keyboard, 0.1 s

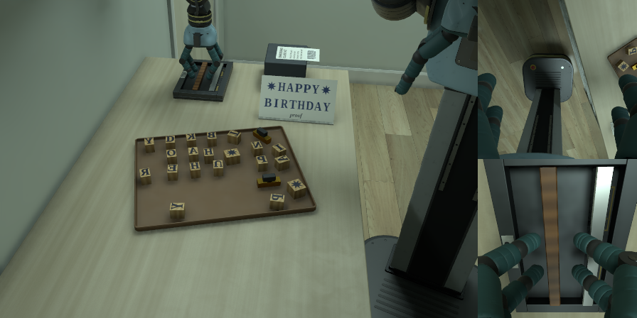R -96 595 1149, -1 100 0, 99 1 -13, 30, tips 19 -23 131, 19 23 131, -19 23 132, -19 -22 131. L 285 303 535, 0 100 0, -88 0 47, 112, tips 19 66 131, 19 -66 131, -19 -66 131, -19 66 131. Base. Camera 629, 0 61 79, 100 -1 0

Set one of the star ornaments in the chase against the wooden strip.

R> d1 r12 s4 e1
